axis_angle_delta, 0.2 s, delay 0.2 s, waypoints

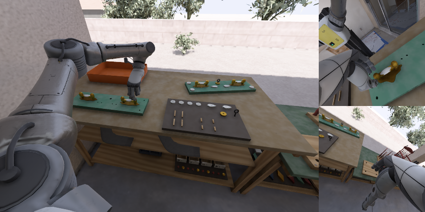R 501 -451 254, 0 0 -100, 100 0 0, 104, tips 9 -10 133, 25 112 135, 7 113 135, -11 113 131. L 577 453 79, 0 0 -100, 95 31 0, 27, tips 15 -29 134, 26 -73 136, 7 -72 135, -11 -43 71. Base. Head 29 39. Camera 129 42 481, 68 38 -63, 49 -87 0

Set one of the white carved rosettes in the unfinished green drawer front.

right position: 0.0 0.0 0.0
left position: 0.0 0.0 1.7; thumb: 0.0 0.0 0.0; index: 0.0 -0.1 0.0; middle: 0.0 0.0 0.0; ring: 0.0 0.0 0.0
head: -0.2 0.0
